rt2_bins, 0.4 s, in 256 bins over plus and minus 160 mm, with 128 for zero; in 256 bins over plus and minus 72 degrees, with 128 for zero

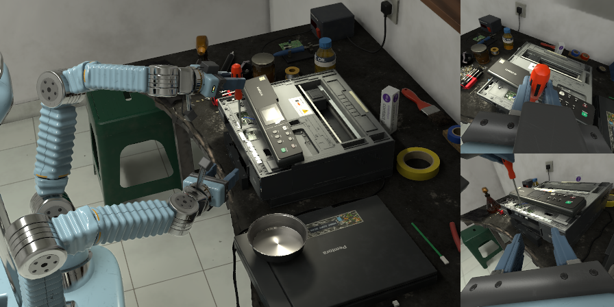R 510 4 164, 57 79 -24, 81 -58 0, 48. L 591 213 282, 84 38 -40, 41 -91 0, 24. Camera 339 -1365 1298, 11 78 -62, 98 -19 -7

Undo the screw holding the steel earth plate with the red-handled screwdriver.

0 128 128 128 128 128 128 124 129 129 129 128 128 81 254
